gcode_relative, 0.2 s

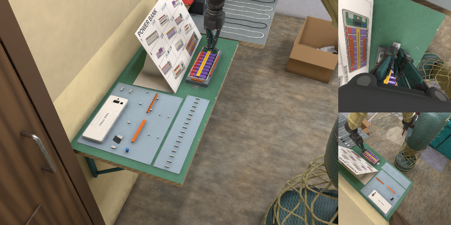R 591 -560 59, 0 0 -100, -96 28 0, 8. Camera 650 665 926, 8 -67 -74, -100 -9 -3

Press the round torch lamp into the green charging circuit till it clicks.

G91 G1 X-0.1 Y-0.9 Z-2.4 A0.0 B0.0 C0.0 S5.1
